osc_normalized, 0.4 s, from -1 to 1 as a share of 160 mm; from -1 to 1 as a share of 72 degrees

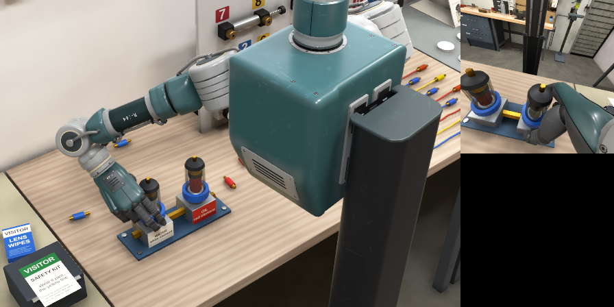R 423 42 78, -12 -44 -89, -96 27 0, 72, tips 15 3 124, 23 90 126, 6 90 125, -10 40 65, -22 40 58. Base. Camera -480 708 1136, 55 -55 -63, -71 -71 1

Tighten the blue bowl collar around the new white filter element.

[-0.017, 0.000, -0.001, 0.006, 0.005, 0.626, -0.49, 0.000, 0.000, 0.000, 0.000, 0.000, 0.000, 0.000, 0.000, 0.000, 0.000, 0.000, 0.000, 0.005, -0.007, 0.005, 0.000, 0.000, 0.000]
